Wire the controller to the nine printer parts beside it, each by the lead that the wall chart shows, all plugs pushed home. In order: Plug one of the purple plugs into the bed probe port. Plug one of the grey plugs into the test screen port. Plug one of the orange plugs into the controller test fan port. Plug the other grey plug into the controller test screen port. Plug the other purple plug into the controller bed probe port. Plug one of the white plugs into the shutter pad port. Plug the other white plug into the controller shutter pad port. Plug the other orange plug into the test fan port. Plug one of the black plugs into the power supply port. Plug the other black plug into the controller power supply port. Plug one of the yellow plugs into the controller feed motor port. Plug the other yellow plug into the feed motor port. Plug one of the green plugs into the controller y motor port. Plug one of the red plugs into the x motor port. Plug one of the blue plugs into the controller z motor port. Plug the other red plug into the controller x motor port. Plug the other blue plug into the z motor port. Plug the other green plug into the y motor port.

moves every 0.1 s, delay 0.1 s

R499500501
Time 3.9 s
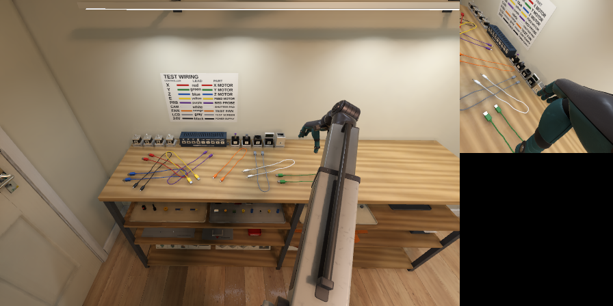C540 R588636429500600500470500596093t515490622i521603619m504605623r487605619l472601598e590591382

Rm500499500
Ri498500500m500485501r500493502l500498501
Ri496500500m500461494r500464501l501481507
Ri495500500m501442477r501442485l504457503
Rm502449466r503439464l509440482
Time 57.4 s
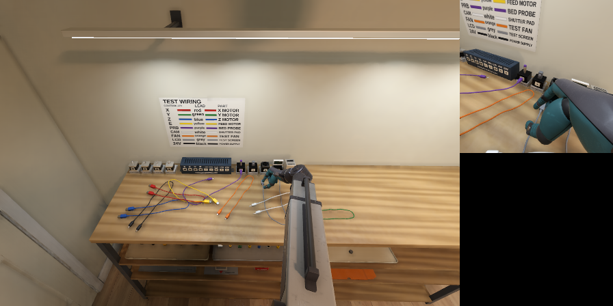C539 R540692424451587493487500599011t515526622i515569623m506536586r491531578l481532570e566645377

R448500487500470501500
R450500488499471501500
R449500487499471501500
R448501487500471501500
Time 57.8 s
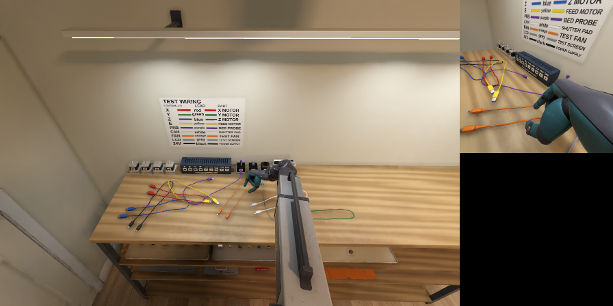C539 R519692417458587473446500584011t515526622i515569623m506536586r491531578l481532570e554645385

R452503488500473501500
R460505490499477501500
R473510493499485500500
R484514496500491500500
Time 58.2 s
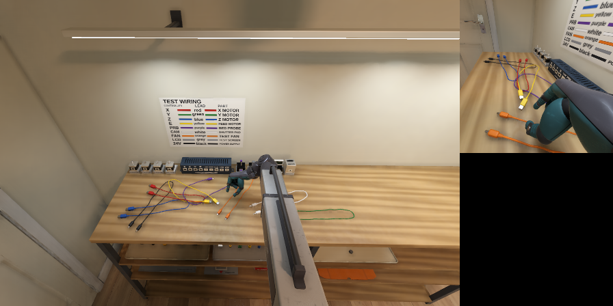C539 R500694411471587459418500558011t515526622i515569623m506536586r491531578l481532570e539647394

R492511498500495501500
R497505500
hold
hold
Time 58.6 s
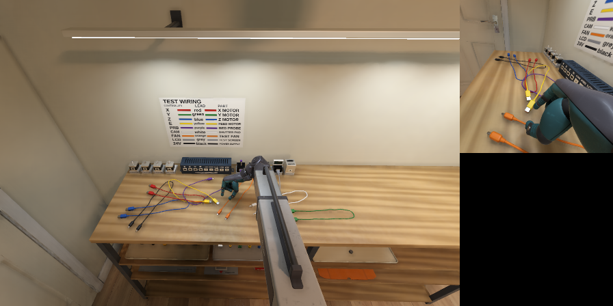C539 R496698410475587457414500550011t515526622i515569623m506536586r491531578l481532570e535650396

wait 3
R501501500
hold
R501500500
hold
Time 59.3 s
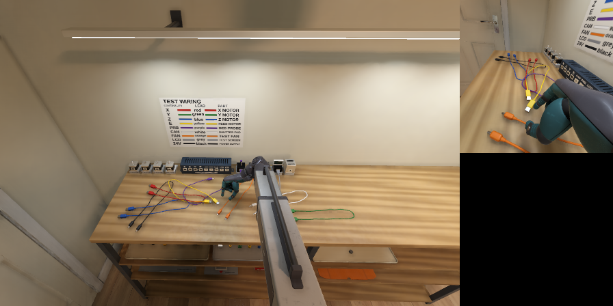C539 R496698410475587457414500551011t515526622i515569623m506536586r491531578l481532570e535651396

hold
R492506489
R485512477499501500500
R485514476
R489514482500501500500
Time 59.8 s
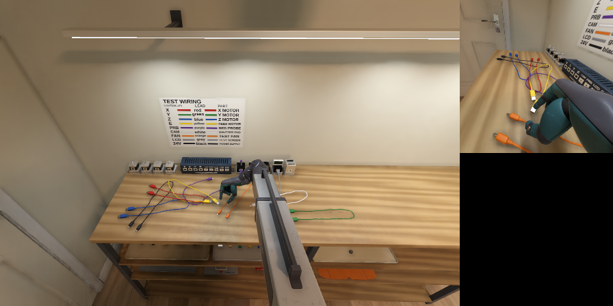C539 R493701404474586457414500551011t515526622i515569623m506536586r491531578l481532570e532653391

R493514488
R496513493t500502500i500496499
R497512496t500505500i500493499
R498511498i500495499
